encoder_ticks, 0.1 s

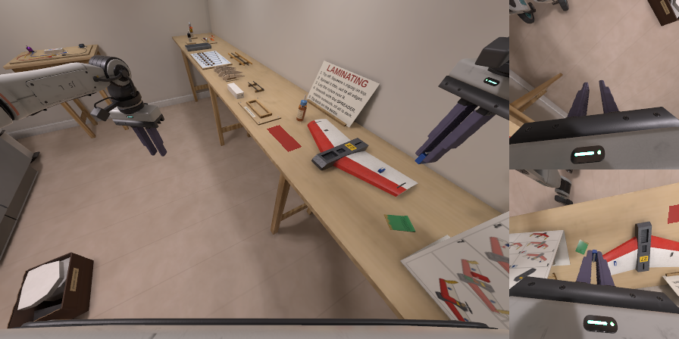R joints 139 65 -125 100 -69 97 111, 420 -381 249, -1 0 -100, 99 16 -1, 11. L joints 96 39 -104 59 -81 83 12, 592 341 98, 0 0 -100, 12 99 0, 26. Torso joints 389. Base. Head 0 49. Camera 149 0 505, 66 0 -75, 0 -100 0
3626,2784,624,3187,1258,3153,3315,11,3142,2492,864,2722,1132,2998,2184,26,389,0,0,2048,2049,2602

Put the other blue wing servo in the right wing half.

3628,2788,624,3190,1257,3153,3316,0,3143,2493,864,2725,1131,2998,2185,26,389,55,3,2110,2047,2601
